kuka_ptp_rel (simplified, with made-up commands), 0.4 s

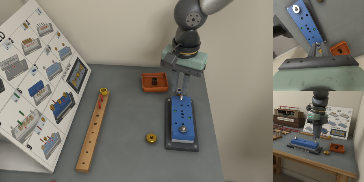R joints 64 42 47 108 -41 48 -63, 474 -235 81, 0 0 -100, 93 -38 0, 18. Torso joints 557. Base. Camera 546 321 532, 7 -76 -64, -100 -9 0

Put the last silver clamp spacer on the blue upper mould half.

PTP_REL {A1 1.53, A2 -0.12, A3 0.89, A4 1.66, A5 -1.20, A6 -0.82, A7 -4.72}
GRIP(0.2)
